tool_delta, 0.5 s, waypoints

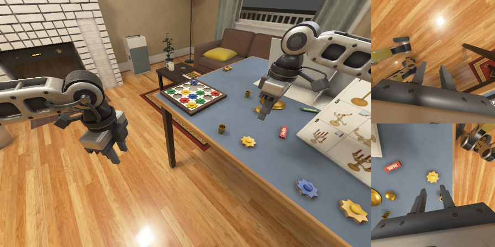R 254 282 359, 0 100 0, -69 0 -72, 34. L -193 345 246, 0 100 0, 17 0 99, 34. Base. Camera 444, 0 67 74, 100 0 0

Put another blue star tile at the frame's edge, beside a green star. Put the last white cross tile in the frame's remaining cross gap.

R502500499500500500500 L498499499500500500500 B450505390
